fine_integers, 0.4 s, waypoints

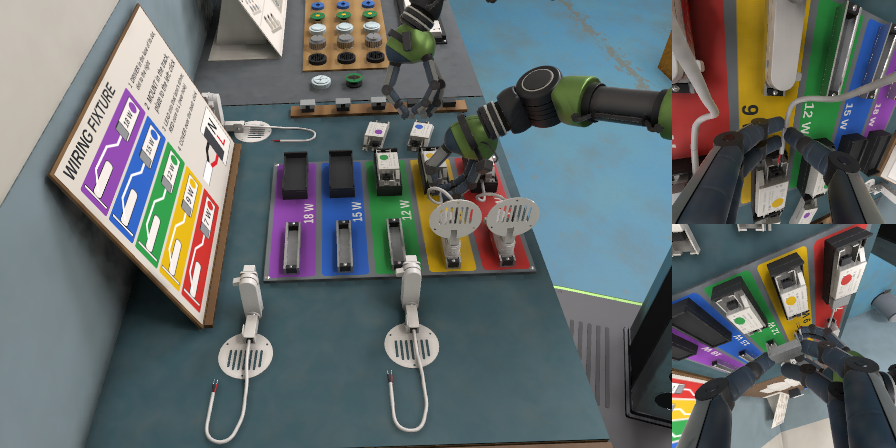R 504 58 149, -24 57 -79, -97 -15 20, 15, tips 0 -18 145, 12 24 146, -12 3 140. L 428 159 58, 34 14 -93, 87 31 37, 0, tips 0 8 145, 12 -7 147, -12 -8 147. Base. Camera 331 999 764, 24 -68 -69, -95 -31 -3
50386,5769,14930,-20169,18541,8655,1466,0,-1801,14502,1152,2447,14633,-1151,304,14035,42763,15869,5765,16660,23711,4692,0,0,804,14511,1152,-735,14718,-1151,-786,14683,0,0,0

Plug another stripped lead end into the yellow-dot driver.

50388,5752,14926,-20168,18540,8658,0,0,-5,13803,1151,-355,13532,-1152,329,14038,43151,15556,5021,17467,24435,3020,0,0,-1661,13103,1151,1329,13667,-1151,1149,13744,5,2,1
